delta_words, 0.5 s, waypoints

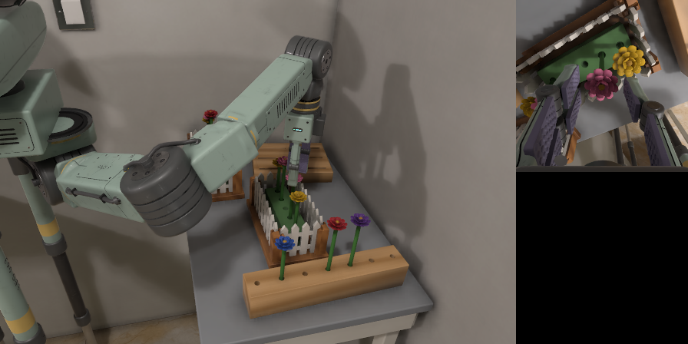R 94 461 702, -1 100 0, -25 0 -97, 45. Camera 662, 2 55 83, 100 -3 0

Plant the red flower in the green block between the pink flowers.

R right 21 up 35 near 47 ccw 5
